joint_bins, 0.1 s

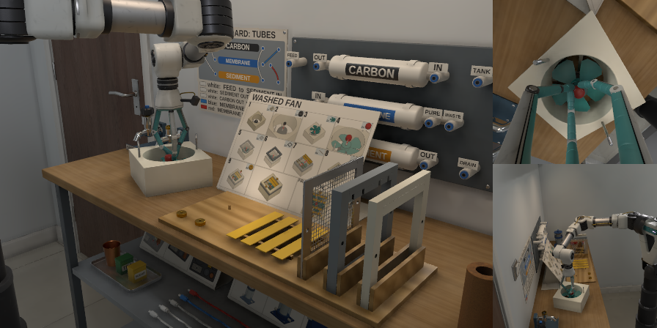R joints 86 42 -105 86 -92 73 63, 551 -186 79, 0 -1 -100, -95 33 0, 9, tips 0 -7 197, 13 6 199, -10 -5 195. Torso joints 478. Base. Camera -600 -951 513, 86 39 -32, 41 -91 -1

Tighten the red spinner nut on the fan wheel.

128 128 128 128 128 128 128 0 128 127 129 132 127 130 126 127 128 128 128 128 128
